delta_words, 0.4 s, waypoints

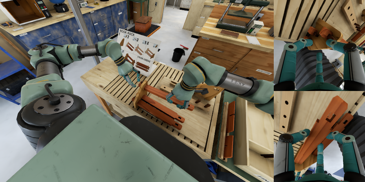R 218 454 257, 4 100 6, -59 7 -81, 41, tips 0 -35 147, 20 15 144, -20 15 144. L -15 456 398, 48 85 -23, 79 -30 54, 42, tips 0 29 146, 25 -14 147, -25 -14 147. Base. Camera 614, 0 81 59, 100 0 0

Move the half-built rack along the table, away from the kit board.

R up 1 close 15t500514496i498489497m499492499 L right 2 up 5 near 12 tipaway 12 cw 16 tipleft 2 close 1t500499500i500500500m501500500 B500500500
